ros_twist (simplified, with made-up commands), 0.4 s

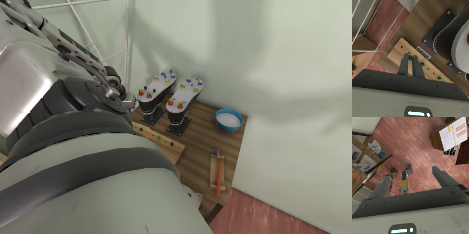R 379 -270 263, 0 0 -100, 0 -100 0, 110. L 150 581 89, 12 18 -98, 83 -55 0, 12. Base. Head 58 44. Camera 84 70 527, 38 61 -70, 85 -53 0

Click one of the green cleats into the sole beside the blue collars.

right_twist: {linear: {x: 0.000, y: 0.000, z: 0.000}, angular: {x: 0.00, y: 0.00, z: 0.00}}
right_gripper: {position: 0.110}
left_twist: {linear: {x: 0.044, y: -0.002, z: 0.215}, angular: {x: 0.00, y: 0.01, z: -0.21}}
left_gripper: {position: 0.000}
cmd_vel: {linear: {x: 0.000, y: 0.000}, angular: {z: 0.000}}
head: {pan: 0.00, tilt: 0.00}
